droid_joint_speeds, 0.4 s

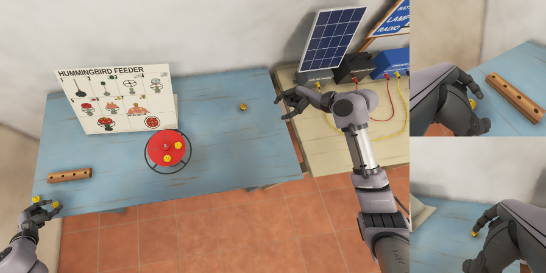R joints 10 37 102 65 -71 23, 521 -331 228, -9 62 -78, 99 0 -11, 32, tips 15 14 125, 23 78 126, 5 44 74, -11 40 66, -27 38 59. L joints -44 51 95 -20 -21 146, 323 538 81, 50 -34 -79, -40 -91 13, 20, tips 15 -22 124, 23 -70 125, 5 -44 74, -11 -40 66, -27 -37 60. Torso joints 618. Base. Camera 215 -8 855, 36 -5 -93, -15 -99 0

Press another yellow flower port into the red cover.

[0.00, 0.00, 0.00, 0.00, 0.00, 0.00, 0.67, 0.000, 0.000, 0.000, 0.000, 0.000, 0.000, 0.000, 0.000, 0.000, 0.000, 0.000, 0.000, 0.000, 0.000, 0.000, 0.03, -0.02, -0.23, -0.07, -0.12, 0.37, 0.80, 0.000, 0.000, 0.000, 0.000, 0.000, 0.000, 0.000, 0.000, 0.000, 0.000, 0.000, 0.000, 0.000, 0.000, 0.000, 0.000, 0.000, 0.000, 0.000]
